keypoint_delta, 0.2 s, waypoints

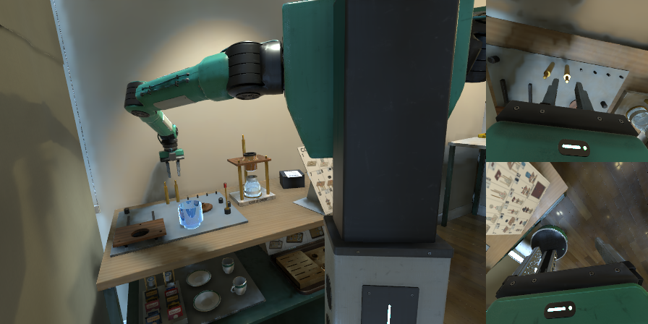R 690 -10 961, 0 100 0, 99 0 -16, 110. L -362 308 1198, 0 100 0, 93 0 38, 34. Base. Camera 461, -2 22 98, 100 7 0

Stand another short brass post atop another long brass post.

R500500500500500500500500500 L501504500499501500499500500 B500500500
